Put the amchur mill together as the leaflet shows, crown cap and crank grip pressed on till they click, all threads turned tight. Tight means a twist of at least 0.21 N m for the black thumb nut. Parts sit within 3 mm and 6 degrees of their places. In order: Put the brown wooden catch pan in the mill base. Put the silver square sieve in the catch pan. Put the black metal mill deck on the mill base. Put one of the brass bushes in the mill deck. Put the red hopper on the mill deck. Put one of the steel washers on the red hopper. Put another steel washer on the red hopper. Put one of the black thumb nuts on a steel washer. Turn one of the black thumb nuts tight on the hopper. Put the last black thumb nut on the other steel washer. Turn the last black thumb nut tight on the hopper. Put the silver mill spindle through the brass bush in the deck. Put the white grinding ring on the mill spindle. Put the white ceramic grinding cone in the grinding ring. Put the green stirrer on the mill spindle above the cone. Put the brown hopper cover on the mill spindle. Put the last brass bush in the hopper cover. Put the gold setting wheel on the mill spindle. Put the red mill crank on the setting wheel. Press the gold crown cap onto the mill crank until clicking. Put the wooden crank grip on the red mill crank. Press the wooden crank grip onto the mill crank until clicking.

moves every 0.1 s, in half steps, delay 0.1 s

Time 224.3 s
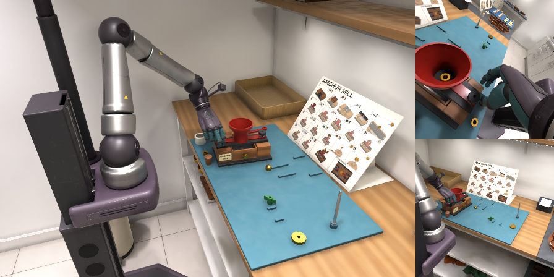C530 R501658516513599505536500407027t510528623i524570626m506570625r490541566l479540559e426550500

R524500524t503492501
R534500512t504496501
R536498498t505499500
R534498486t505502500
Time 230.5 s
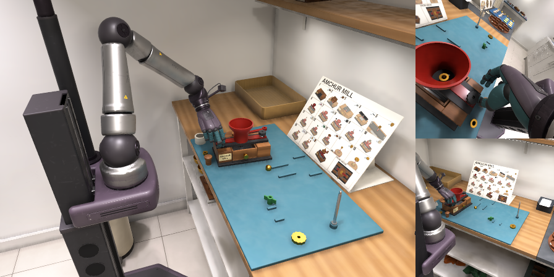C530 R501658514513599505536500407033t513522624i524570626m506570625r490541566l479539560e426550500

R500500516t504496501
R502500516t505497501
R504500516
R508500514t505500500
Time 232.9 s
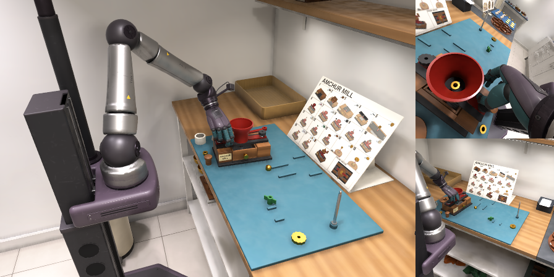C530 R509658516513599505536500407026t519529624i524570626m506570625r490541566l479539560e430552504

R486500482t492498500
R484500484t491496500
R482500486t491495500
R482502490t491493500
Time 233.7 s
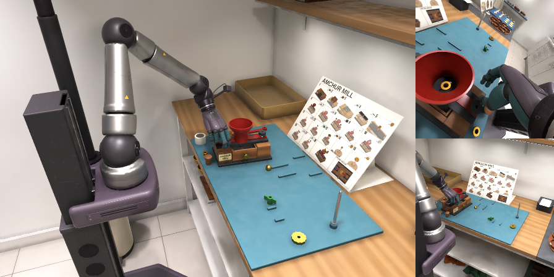C530 R506658512513599505535500406027t510528623i524570626m506570625r490541566l479539560e428550501

R480500504t500489502
R480500506t501488502
R484500508t503490501
R486500510t505493501
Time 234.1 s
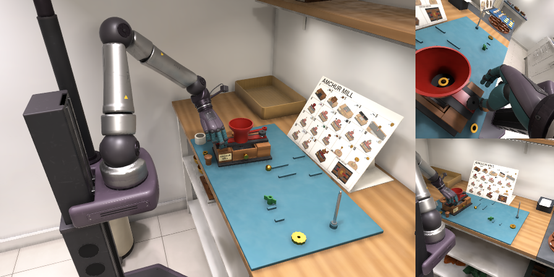C530 R503658512513599505536500407034t509522624i524570626m506570625r490541566l479539560e427550500

R488500512t506495501
R490500514t506495501
R494500514t506498500
R496500514t506500500
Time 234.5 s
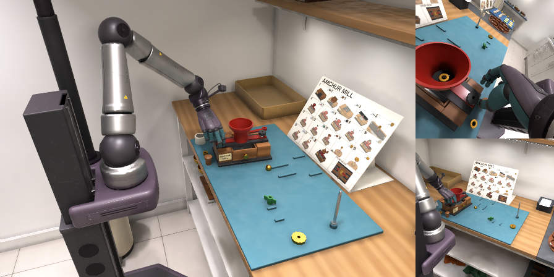C530 R501658514513599505536500407038t512518625i524570626m506570625r490541566l479539560e426550500

R498498516t506501500
R500498516t506502500
R502498516t506502500
R506500516t506502500
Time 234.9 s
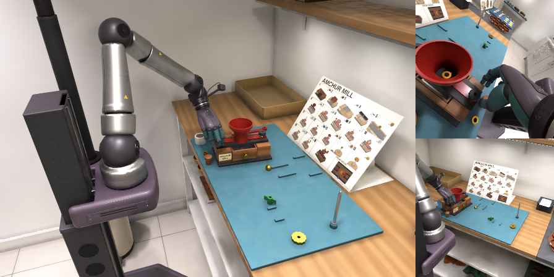C530 R500658516513599505536499407034t513521624i524570626m506570625r490541566l479539560e426550501

R510500516t507501501
R512498516
R516498512t509499501
R518498510t510499500
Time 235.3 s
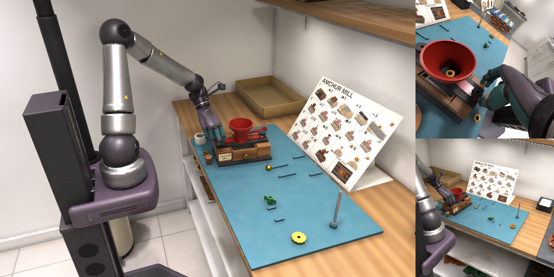C530 R501658518513599504536500407032t511523624i524570626m506570625r490541566l479539560e426551502

R520500508t511500500
R522500504t512502500
R518500498t506505499
R516498496t502506499
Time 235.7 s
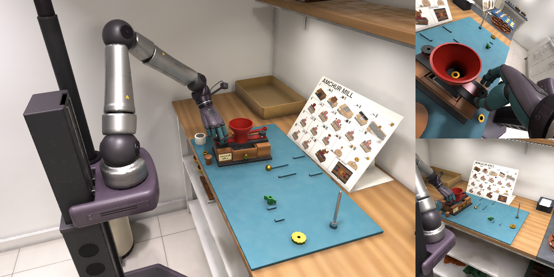C530 R504658520513599505536500407036t522519625i524570626m506570625r490541566l479539560e427552504

R514498496t499505499
R514498494t497505500
R512500490t496505500
R510500486t495504500
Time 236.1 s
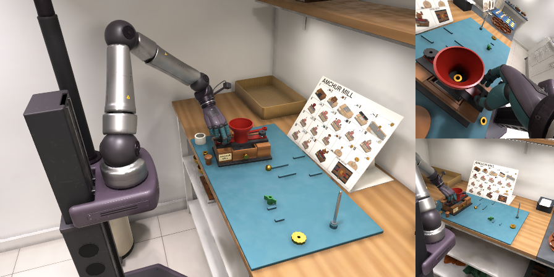C530 R507658520513599505536500407033t522523625i524570626m506570625r490541566l479539560e428553505

R508500486t494503499
R506498484t494503499
R504498482t494503499
R502498482t494503499
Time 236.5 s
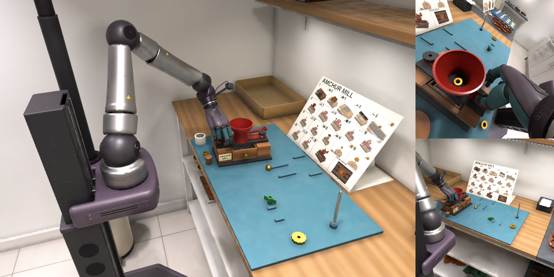C530 R508658518513599505536500407031t518524624i524570626m506570625r490541566l479539560e429553505

Rt494502500
hold
Rt494504499
hold
Rt493506498
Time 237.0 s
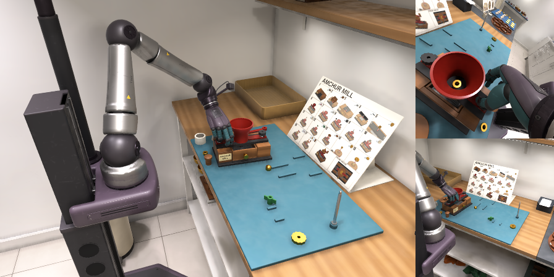C530 R509658517513599505536500407034t517521625i524570626m506570625r490541566l479539560e430552504

hold
R498500494t492506498
R504500494t492507498
R506500498t491507498
R500500510
R488500520t493508499
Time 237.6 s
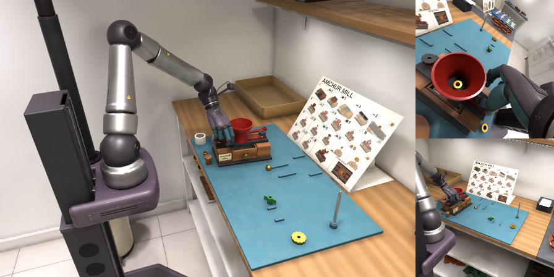C530 R510658517513599505535500406034t515522624i524570626m506570625r490541566l479539560e430553505

R476500524t495507499
R464498524t496504499
R456498516t496499500
R454498508500488502500t494495500
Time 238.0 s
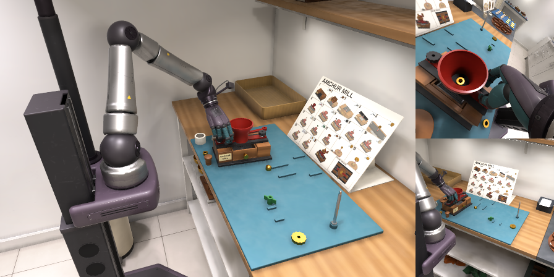C530 R508658520514599505535500406023t515532623i524570626m506570625r490541566l479539560e429553506

R462498504500460504500t491492501
R476500496498432504500t488492501
R490498494496412504500t491497500
R498500496496414504500t502499500i500494500m500491500
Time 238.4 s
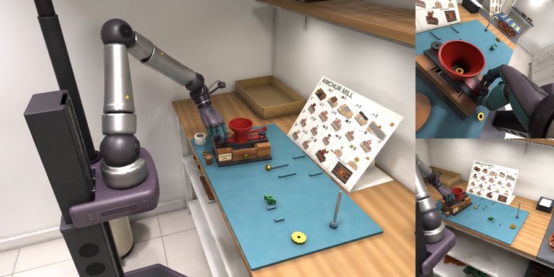C530 R503658522511599506549500413030t510525624i524570626m506570625r490541566l479539560e426550501

R498500500498440504500t506501500m500490500
Rt506501500i500494500m500495500
R498500500500488500500t504502500i500498499
Rt502511498i499495498m500496498r500500499l500501499
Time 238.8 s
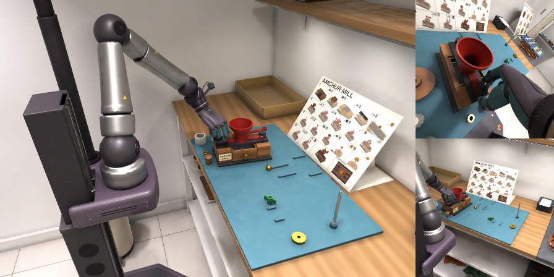C530 R503658522507599508577500436026t513524624i524565626m506564626r490541566l479539560e425546494

Rt503522494i498489496m500490495r500500497l501500497
Rt503530489i497484495m500485493l501500497
Rt504528490r500500497l501500497
Rt504528490i498484495m499485494r500500497l501500497
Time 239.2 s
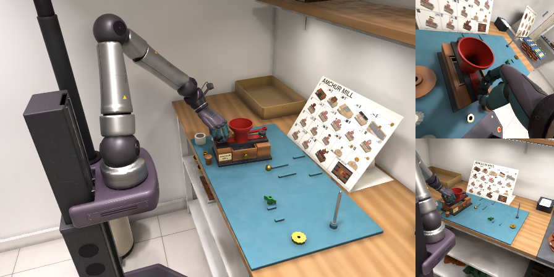C530 R502658522507599508579500438021t514528624i524564625m506563625r490541564l479539557e425546494

Rr500500497
Rr500500497l500500498
Rt505528489r500500497l500500498
hold
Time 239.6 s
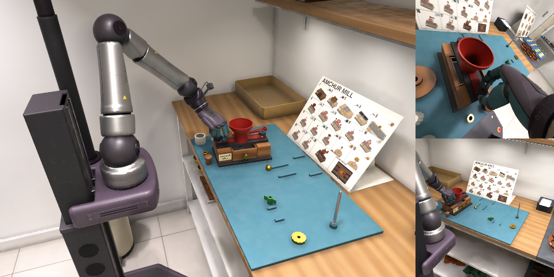C530 R502658522507599508579500438020t514528624i524564625m506563625r490540560l480539554e425546494

Rr500501498l500501498
hold
R500498500500504500500
R500498500500514500500i497484494r499501499l500501499
R500498500500524500500
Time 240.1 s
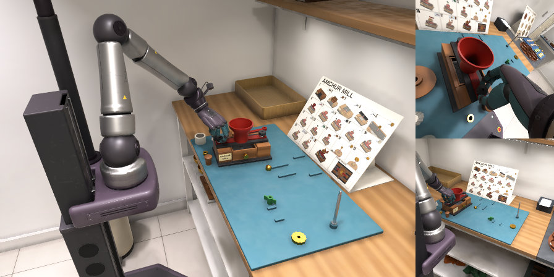C530 R502658522507599508578500438020t514529624i524564625m506563625r491541557l479540552e425546494

R500498500502534500500
R498498500502540500500r500501499l500501500
R500498500502546500500
R500498500500548500500
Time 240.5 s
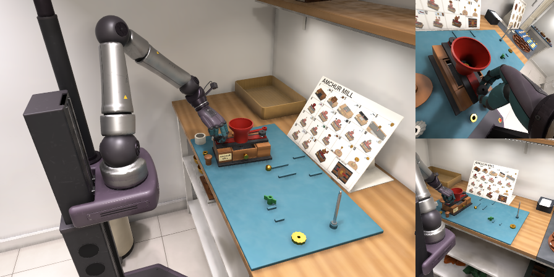C530 R502658522508599507566500425020t513529624i524564625m506563625r490542556l478541551e425548497

R500498500500550500500
R500498500500550500500
R500498500500550500500
R500498500500550500500t507528489
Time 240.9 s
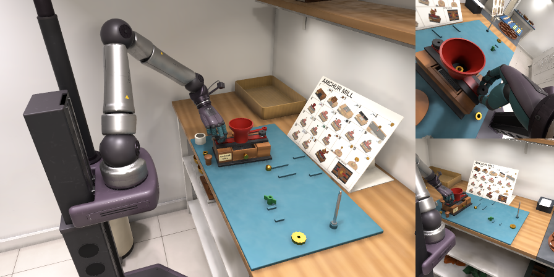C530 R502658522510599504545500411020t513529624i524564625m506563625r490542556l478542551e426551503

R500498500500552500500
R500498500502552500500
R500498500502552500500
R500498498502550500500
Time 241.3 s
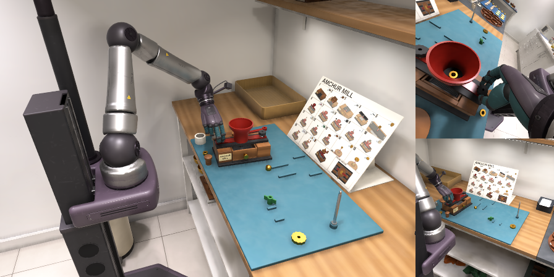C530 R502658522511599502519500402020t513529624i524564625m506563625r490542556l478542551e429555508

R500498498500550500500
R502498498500550500500
R502498498500552500500
R502498498500552500500t508528489m499485493
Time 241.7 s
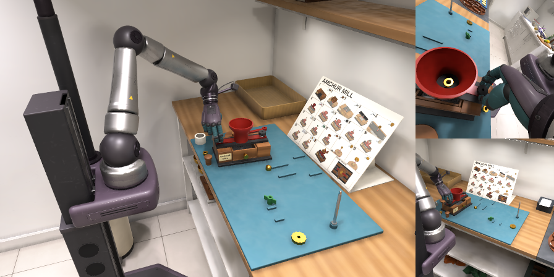C530 R502658522511599499496500400020t513528624i524564625m506563625r490542556l478542551e432558512

R500498498500552500500
R500498498500546500500
R500498498502532500500
Rt510528490
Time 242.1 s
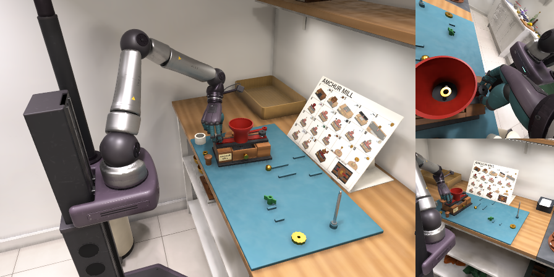C530 R502658522510599496468500405020t512528623i524563625m505563625r490542556l478542551e436562515

hold
R500498498500504500500
hold
Rt511529489
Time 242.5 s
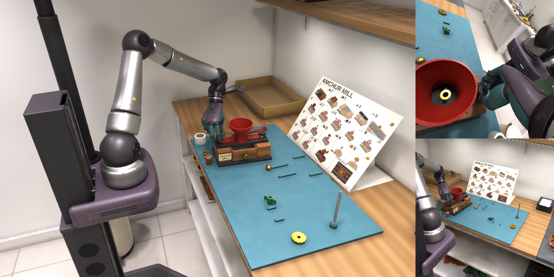C530 R502658522510599496464500407020t512528624i524563625m505563625r490542556l478542551e438563516

Rt507518495i498490497m500491496
Rt501503500i500498500m500498500
Rt500498500i500502500m500502500
Rt500497500i500504500m500503500
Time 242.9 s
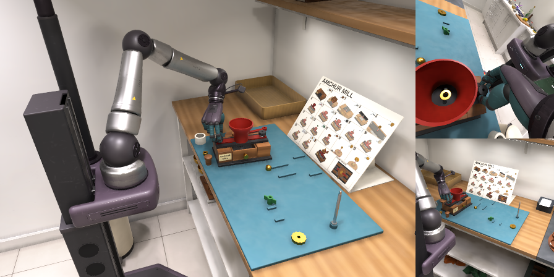C530 R503658522510599496463500407022t512527624i524564626m505564626r490542556l478542551e438563516

Rt501495500i500505500m500506500r500499501l500499501
Rt503496500i500505500m500506499r500497503l500500503
Rt503498501i500503500m501504500r500498506l500499503
Rt502500500m501501500l501498506
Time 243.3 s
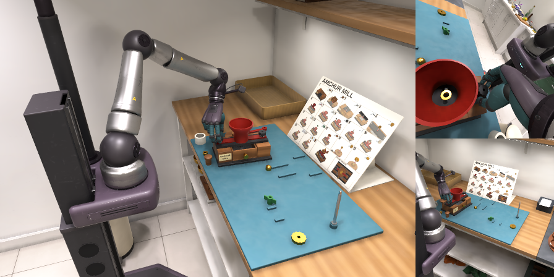C530 R503658522510599496463500407033t513522624i524570625m505571625r490540558l478541553e438563516

R498498496500488500500t501501500r500500503
R498498496500454500500m500499500r500500502l500500503
R498498496500420500500r500500502l500500502
R496498496500396500500r500500502
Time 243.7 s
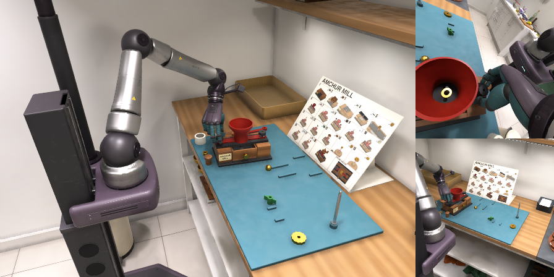C530 R503658522510599497474500403033t515523624i524571625m506571625r490540563l478540558e437562515

R496498496500386500500r500500502e450444436
R498498496500382500500r500500502
R498498496500382500500
R498498496500382500500
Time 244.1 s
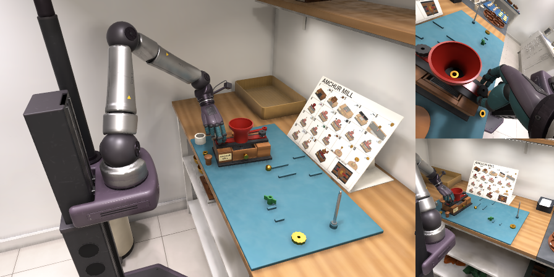C530 R503658522510599503526500403033t515523624i524571625m506570625r490540565l478539559e429554507

R496498498500394500500t500509500i499490500m500495500
R496500498500426498500t500510500
Rt500504500i500494500m500495500
Rt500498500i500499499m500495500
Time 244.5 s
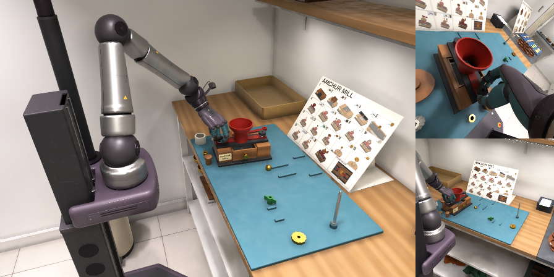C530 R503658522507599508576500435024t515527625i524566626m506566626r490540566l478539559e426547495

Rt500504499i499495499m500498499
Rt501517495i498489497m500494497r500501498l501500499
Rt502528490i498483495m500489495r500500497l501500497
Rt503531488i497481493m500487494r500500497
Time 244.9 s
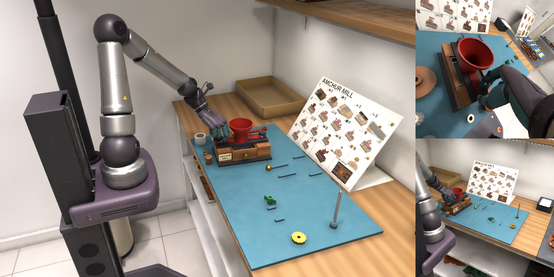C530 R502658522507599508578500438022t515528624i524565626m506564625r490540565l479539559e425546493

Rt503526490i497483494m500489495r500500497l501500497
Rt503526491r500500497
Rr500500497l500500498
Rr500500497l500500498
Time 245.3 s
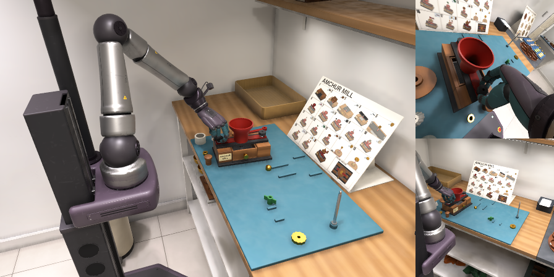C530 R502658522507599508578499438021t515529624i524565626m506564625r490540561l479539555e425546493

hold
Rr500501497l500501498
hold
R500498498500504500500
R498498498500512500500r499501499l500501499
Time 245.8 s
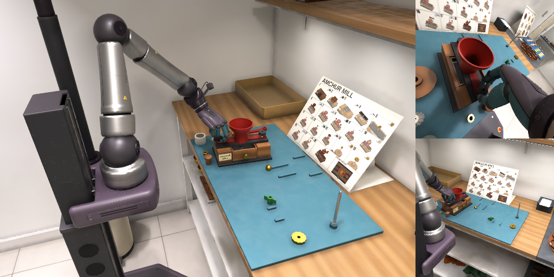C530 R502658522507599508578500438021t515529624i524565626m506564625r490541557l479540552e425546493

R498498498500522500500
R498498498500532500500
R498498498500540500500t504525491i497484495m499490496r500502499l500501499
R498498498500546500500t505522493i498486496m499491497
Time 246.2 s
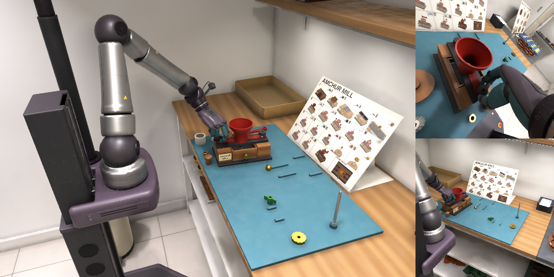C530 R502658522508599507572499431021t514529624i524565626m507564625r490541557l478541551e425547495

R498498498500548500500t506523492i497485495m499490496
R498498498500550502500t508526491i497483495m500489496
R498500498502550502500t509529489i496482494m500488495
R498500498502550500500t511530488i497482493m499487494
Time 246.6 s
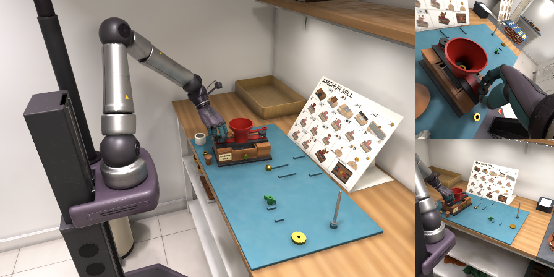C530 R502658522509599505553499415020t511530624i524564626m506564625r490543556l478542551e426550501

R498498498500550500500
R498498498500550500500t513530488
R500498498500546500500
R500498498500538500500t515530488
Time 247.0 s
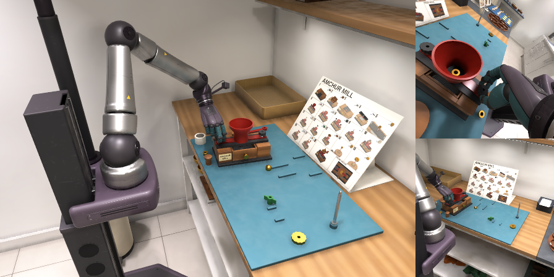C530 R502658522510599503529500404018t509530623i526562626m505564624r490543556l478542551e429554506

R498498498500528500500
R498498498500522500500t517530487i495483493
R498498498500518500500
R498498498500496500500
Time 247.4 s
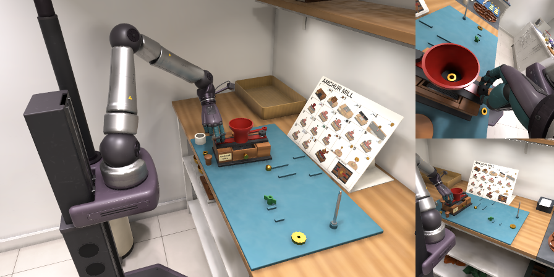C530 R502658522511599501512500401018t509530623i526562626m505564624r490543556l478542551e431556509

Rt518530488i495481493
hold
R500498496
hold
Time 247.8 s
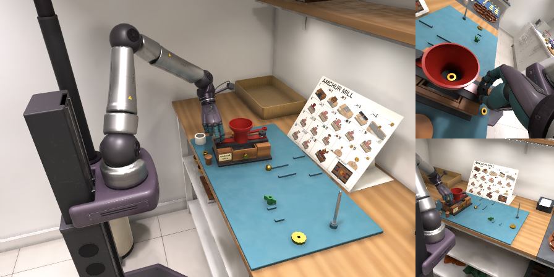C530 R502658522511599501514500401019t511530624i524564626m505563624r490543556l478542551e430556509

Rt510518495i498489497m500493498
Rt501502500i500499500m500499500
Rt500498500i500502500m500502500
Rt501497500i500504500m500504500
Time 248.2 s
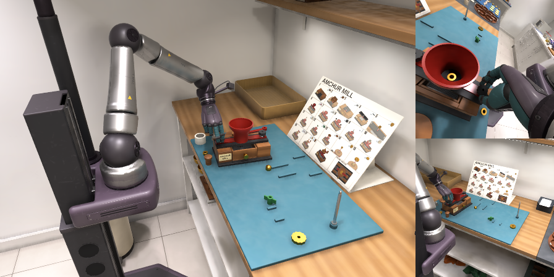C530 R502658522511599501514500401021t510528624i524565626m505564625r490543556l478542551e430556509

Rt502494500i500507500m500507500r500499502l500499501
Rt504495500i500506499r500498504l500498504
Rt504497500i500502499m501502500r500497505l501497504
Rt503500500r500499506l501499505
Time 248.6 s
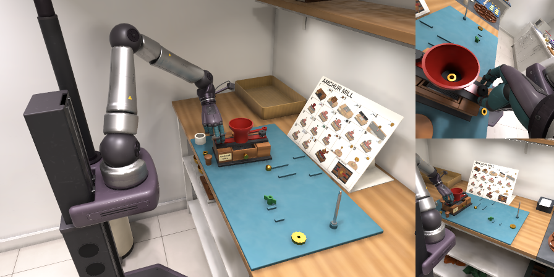C530 R503658522511599501513500401034t513522624i524571626m505571625r490541559l478540553e430556509

R498488498t502504500i500498500m501500500r500499506l501499506
R498462498t501513498i499494499m500496499r500500503l500500503
R506432490500496500500t500504500i500498500m500498500r500500502l500500502
R522406468500492500500t501513497i499494499m500493499r500500499l500500499
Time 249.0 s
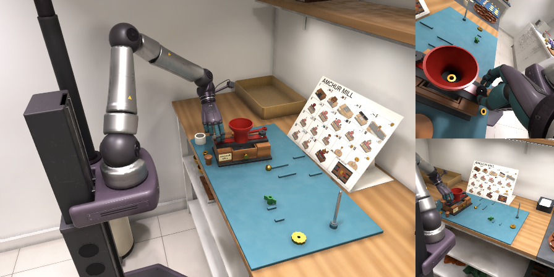C530 R503656522511599501513500401025t515528624i523567625m506568624r490540565l478539559e430555508

R544406440500488502500t501515496i499492498m500492498r500500497l501500497
R570428408500484502500t499495501i501501501m500501501r500500501l500500501
R588456386500482504500t499489503l500500502
R600478372500478504500r500500502l500500502
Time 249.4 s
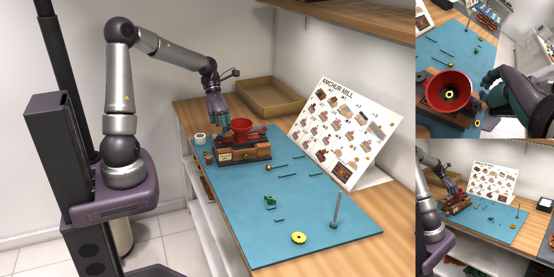C530 R510642513510600502520500402015t515534623i523564625m506564624r490540564l479539558e430549499

R604488368498476504500i500502500r500500501
R604494366498476502500
R604494366498474502500
R604496364498474502500
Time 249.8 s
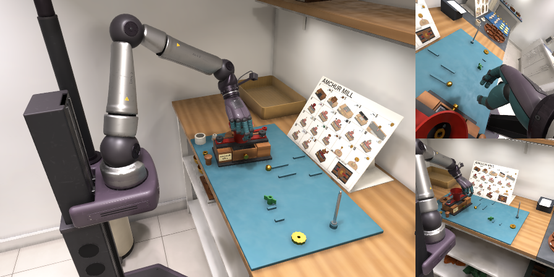C530 R526641493507600502532500405026t515526625i524568625m506568625r490540566l479539559e437547493

R604494364498472502500
R606494364498472502500
R606494364498472502500
R606494364498474502500
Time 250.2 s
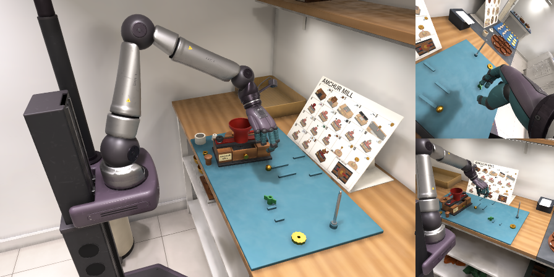C530 R543640473504600502546500411027t515526625i524568625m506568625r490540566l479539559e446547489

R606496364498474502500
R606496366498474502500
R606496366498474502500
R606496366498476500500
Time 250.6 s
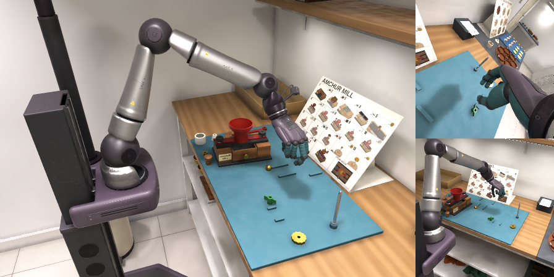C530 R560639452501600502558501418027t515526625i524568625m506568625r490540566l479539559e459549484

R604496368498478500500
R600498374498480500500
R586504390498484500500
R564512418500488500500
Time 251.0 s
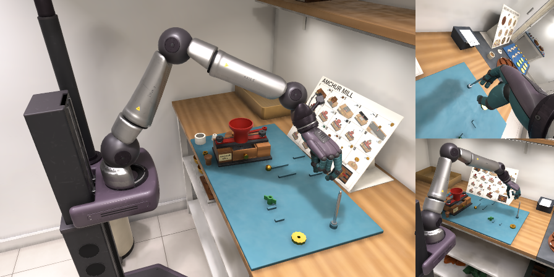C530 R576639432500600500567500426027t515526625i524568625m506568625r490540566l479539559e474554473

R542516446
R524514470500496498500
R512508486
R504504494
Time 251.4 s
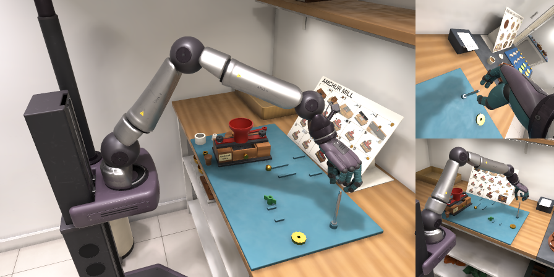C530 R583641423500600500570500428027t515526625i524568625m506568625r490540566l479539559e482559466

hold
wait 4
R498500502
hold
hold
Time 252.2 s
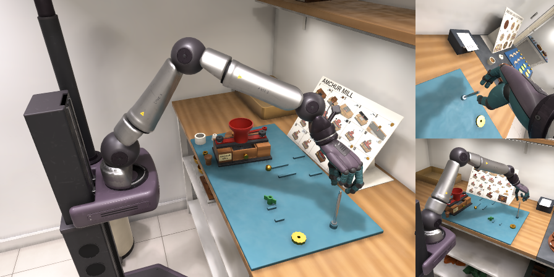C530 R584641423500600500570500429027t515526625i524568625m506568625r490540566l479539559e483559465

hold
R496512500
R496526500
R496542502
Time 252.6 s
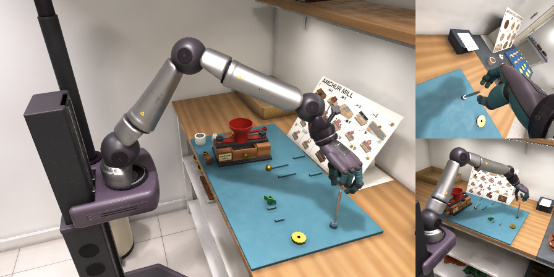C530 R584642423500600500570500429027t515526625i524568625m506568625r490540566l479539559e483559466

R498550502
R498546500
R498536500
R498522498
